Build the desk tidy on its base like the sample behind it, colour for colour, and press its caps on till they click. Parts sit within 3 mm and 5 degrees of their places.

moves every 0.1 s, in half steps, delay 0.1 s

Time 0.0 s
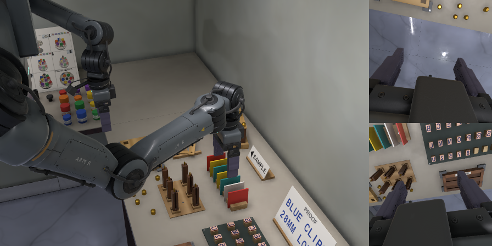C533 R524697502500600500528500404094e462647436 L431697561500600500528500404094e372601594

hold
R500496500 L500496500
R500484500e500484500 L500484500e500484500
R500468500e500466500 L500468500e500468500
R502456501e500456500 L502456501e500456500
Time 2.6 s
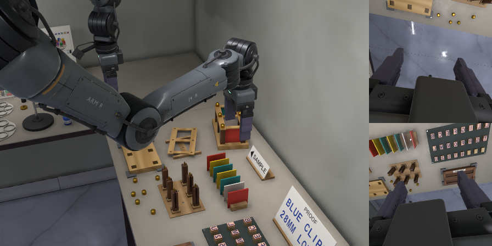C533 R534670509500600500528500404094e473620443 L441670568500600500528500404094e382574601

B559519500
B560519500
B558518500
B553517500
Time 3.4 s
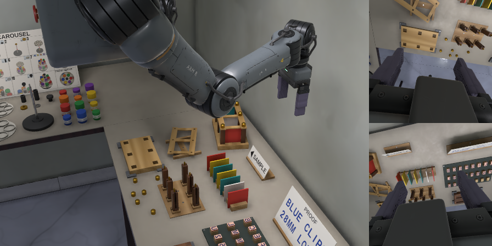C533 R575670536500600500528500404094e513620470 L483670596500600500528500404094e423574628

hold
hold
hold
hold
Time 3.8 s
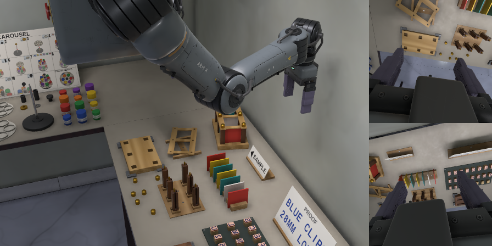C533 R578670538500600500528500404094e517620472 L486670598500600500528500404094e426574631

hold
hold
R503500490 L498502489500500500460
R506500477 L495510476500500500460
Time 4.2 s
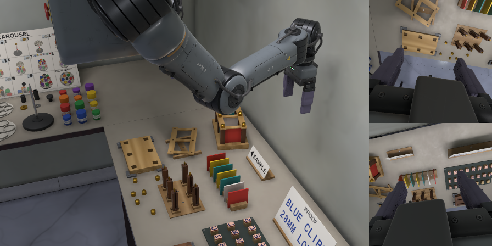C533 R578670538500600500528500404094e517620472 L485670598500600500528500404094e426574630

R509500464 L492540457500500500460
R511500461 L490570446500500500460
R512500457 L490586436500500500460
R513500455 L488588435500500500469
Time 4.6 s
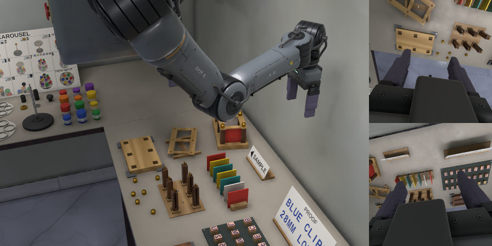C533 R580670531500600500528500404094e516624467 L484681587500600500528500404056e426590625

R514500451 L488588435
R514500451 L489588437
R515502449 L489588437
R515500449 L489588437
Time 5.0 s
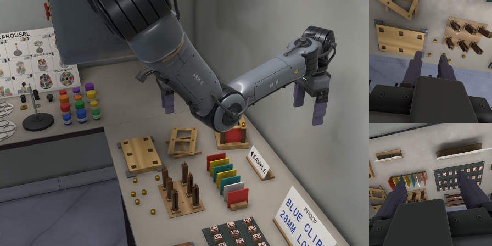C533 R583670521500600500528500404094e515626463 L482698575500600500528500404032e425603618

R514500451 L489588437
R512500452 L489586437
R512500457 L490586439
R511500461 L490586446
